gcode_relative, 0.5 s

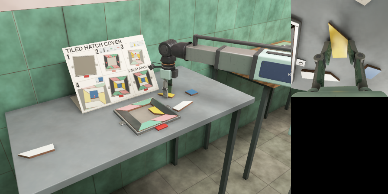R 280 -653 859, 0 0 -100, -90 -44 0, 34. Base. Camera 930 160 1384, -47 -75 -47, -84 55 -3

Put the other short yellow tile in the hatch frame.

G91 G1 X4.6 Y2.3 Z20.4 A0.0 B0.0 C-0.8 S29.1
